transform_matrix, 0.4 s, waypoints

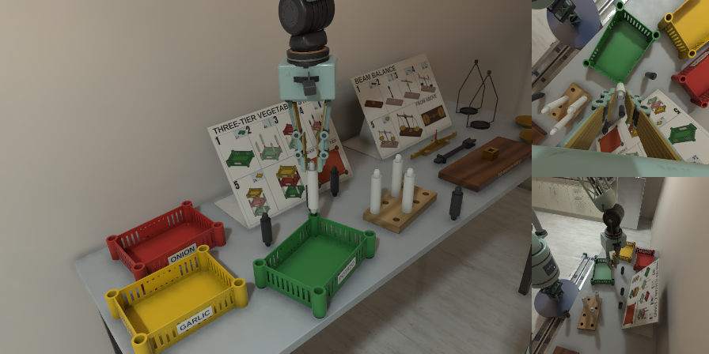R 676 -25 225, 0 0 -100, 77 63 0, 25. Base. Camera 21 591 683, 71 -51 -48, -62 -78 -9
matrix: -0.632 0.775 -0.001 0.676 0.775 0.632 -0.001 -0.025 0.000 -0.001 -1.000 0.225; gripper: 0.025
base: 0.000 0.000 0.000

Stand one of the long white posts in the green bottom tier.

matrix: -0.632 0.775 0.000 0.680 0.775 0.632 0.000 -0.028 0.000 0.000 -1.000 0.222; gripper: 0.000
